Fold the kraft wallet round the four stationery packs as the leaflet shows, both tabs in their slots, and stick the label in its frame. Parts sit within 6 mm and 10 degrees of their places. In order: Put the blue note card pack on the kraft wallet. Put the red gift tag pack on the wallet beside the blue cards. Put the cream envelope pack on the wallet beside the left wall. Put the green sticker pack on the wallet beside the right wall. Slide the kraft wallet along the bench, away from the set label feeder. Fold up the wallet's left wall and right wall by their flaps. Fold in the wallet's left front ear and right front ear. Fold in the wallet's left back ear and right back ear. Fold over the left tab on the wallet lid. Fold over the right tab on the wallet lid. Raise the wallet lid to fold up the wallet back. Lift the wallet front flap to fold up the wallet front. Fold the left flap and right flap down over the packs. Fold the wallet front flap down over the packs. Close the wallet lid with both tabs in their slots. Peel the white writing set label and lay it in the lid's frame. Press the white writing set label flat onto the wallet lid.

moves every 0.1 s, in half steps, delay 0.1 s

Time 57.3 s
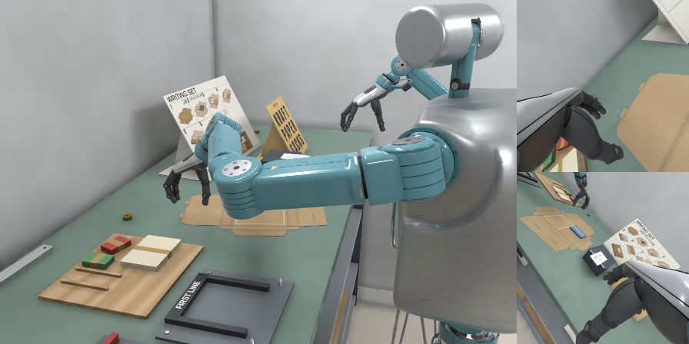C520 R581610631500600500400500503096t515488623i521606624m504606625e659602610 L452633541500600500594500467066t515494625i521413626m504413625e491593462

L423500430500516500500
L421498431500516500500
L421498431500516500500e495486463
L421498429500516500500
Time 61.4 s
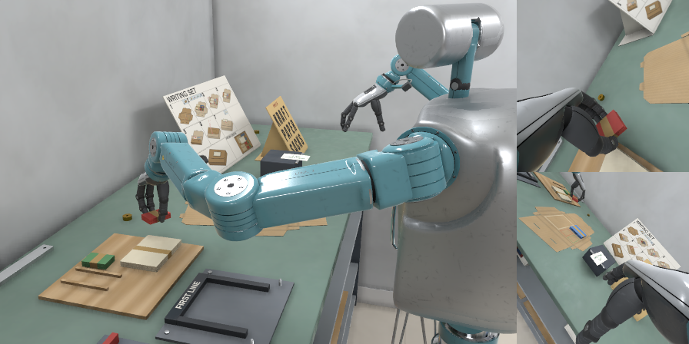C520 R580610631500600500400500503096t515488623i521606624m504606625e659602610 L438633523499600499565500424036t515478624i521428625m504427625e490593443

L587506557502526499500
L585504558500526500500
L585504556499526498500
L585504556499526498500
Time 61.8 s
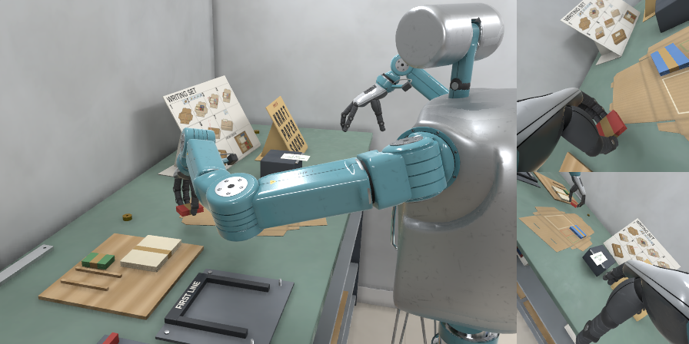C520 R581610631500600500400500503096t515488623i521606624m504606625e659602610 L459635538499600500547500412036t515478624i521428625m504427625e490595448

L585504556499526498500
L585504556500526500500
L585504558502526499500e505502543
L585504558502526499500
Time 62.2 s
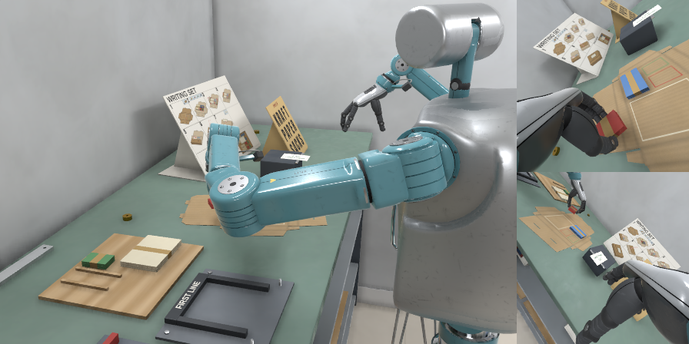C520 R581610631500600500400500503096t515488623i521606624m504606625e659602610 L475635548500600499532500405036t515478624i521428625m504427625e491597454

L585502556500526500500
L585504556500526500500
L585504556500526500500t500491499i500507499
L585504556499526498500
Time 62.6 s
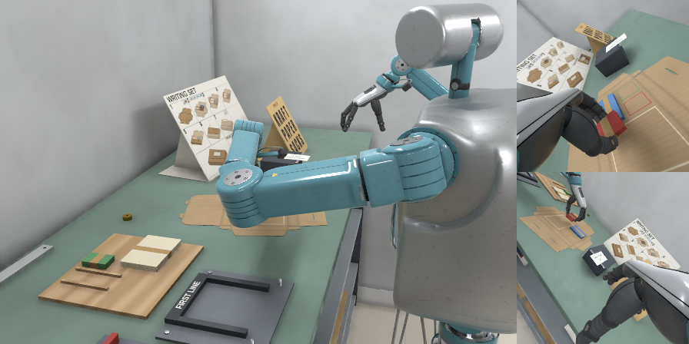C520 R581610631500600500400500503096t515488623i521606624m504606625e659602610 L494636561499600500512500401036t515478624i521428625m504427625e493597465

L573502548501522497500
L542502527502512499500
hold
hold
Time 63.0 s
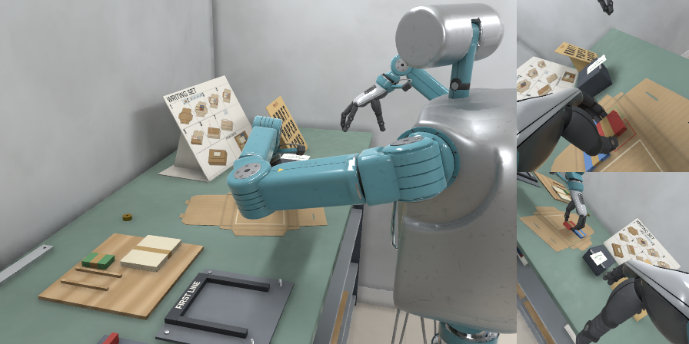C520 R581610631500600500400500503096t515488623i521606624m504606625e659602610 L508637571500600500497500400036t515479624i521428625m504427625e497599476

hold
hold
L496524501
L494544500500498500500
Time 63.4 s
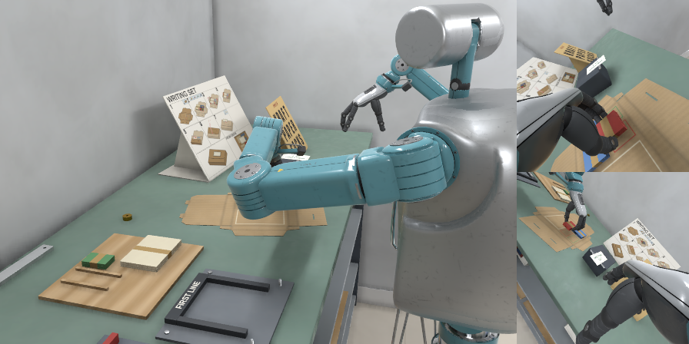C520 R581610631500600500400500503096t515488623i521606624m504606625e659602610 L508637571500600500497500400036t515479624i521428625m504427625e497599476

L496542500
L498528501
L500520500e502502499
L500516500
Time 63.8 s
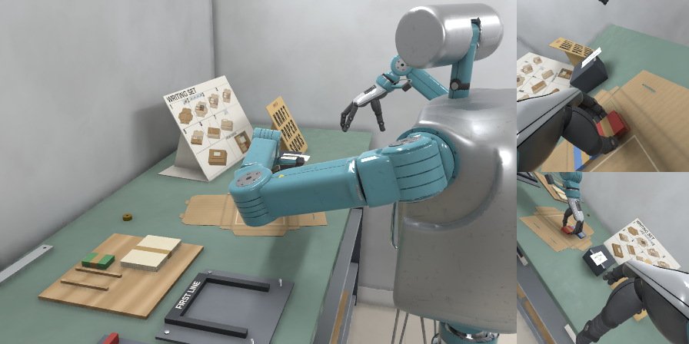C520 R580610631500600500400500503096t515488623i521606624m504606625e659602610 L507645571500600500498500400036t515479624i521428625m504427625e498603475

L500510500
hold
hold
Lt500495499i500503499m500502499
Lt500499500i500499500m500500501
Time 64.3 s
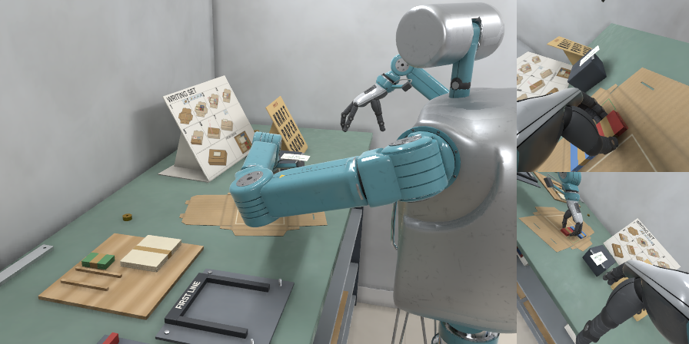C520 R581610631500600500400500503096t515488623i521606624m504606625e659602610 L508647571500600500498500400036t515479624i521429625m504428625e499603475

Lt500501500m500499500
Lt500502500i500498500m500498500
Lt500503500i500498500m500497500
Lt500503500i500497500m500497500
Lt500505500i500496500m500497500
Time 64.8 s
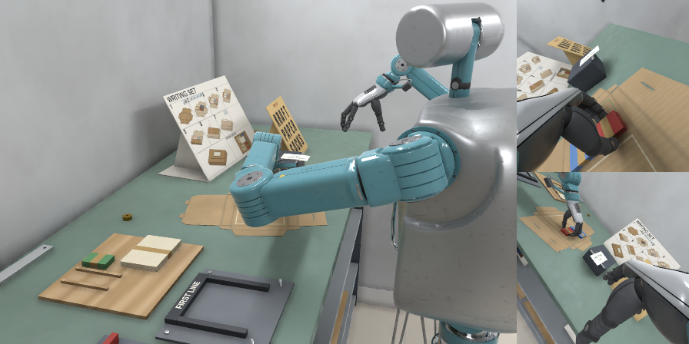C520 R581610631500600500400500503096t515488623i521606624m504606625e659602610 L508647571500600500498500400040t515480624i521426625m504425625e499603475

Lt501506500i500495500m500497500
hold
Lt501504500i500497500m500498500
L499490498t500503500
